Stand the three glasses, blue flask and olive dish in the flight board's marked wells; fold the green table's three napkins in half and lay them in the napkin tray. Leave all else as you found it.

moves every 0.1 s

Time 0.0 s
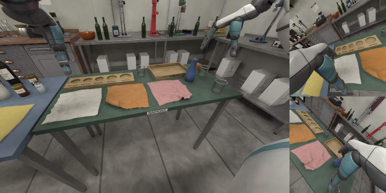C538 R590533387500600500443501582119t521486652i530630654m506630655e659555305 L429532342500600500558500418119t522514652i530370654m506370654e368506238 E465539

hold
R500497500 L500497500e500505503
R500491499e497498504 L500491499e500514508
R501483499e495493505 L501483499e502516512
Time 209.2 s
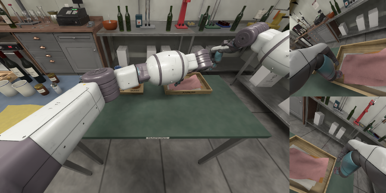C545 R612588409497600500497500600011t521536653i523580655m509555593e657547276 L549609395498600506563506423012t521465653i523419655m509445593e461563330 E500546

R529484458 L502500493495485498500e516483502
R528484460 L502503494495488499500e514487501
R526486462 L501508496497492499500e509494500
R522489469 L501510498498496500500e505499499
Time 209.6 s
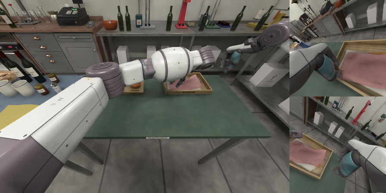C545 R624581392496600500497500600011t521536653i523580655m509555593e666543259 L551610392500600500575500434012t521465653i523419655m509445593e466558330 E500546

R516492478 Le503498500
R509496487
R504498495
hold
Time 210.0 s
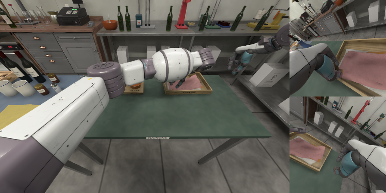C545 R628579386496600500497500600011t521536653i523580655m509555593e668542252 L550612392499600499576500435012t521465653i523419655m509445593e466557330 E500546

hold
L500505500
L500514500
L500520500
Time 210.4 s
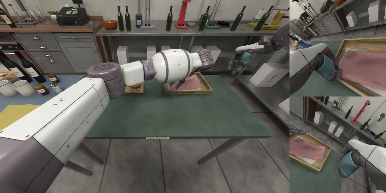C545 R628579386496600499497501600011t521536653i523580655m509555593e668542253 L551614392499600499576500435012t521465653i523419655m509445593e466559330 E500546

L500521500
L500516500
L500510499
L500506499
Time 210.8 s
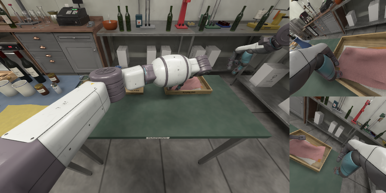C545 R628579386496600499497501600011t521536653i523580655m509555593e668542253 L551620392499600500576500435012t521465653i523420655m509445593e467562329 E500546

L500505500
L500504500i499499500
hold
L500503500i499499501
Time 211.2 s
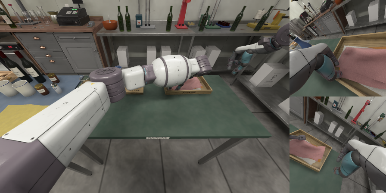C545 R628579386496600499497501600011t521536653i523580655m509555593e668542253 L551620392499600500576500435012t521464653i523419654m509445593e467562329 E500546

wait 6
L500503501
hold
Li500498500
hold
hold
L500503500500500500500
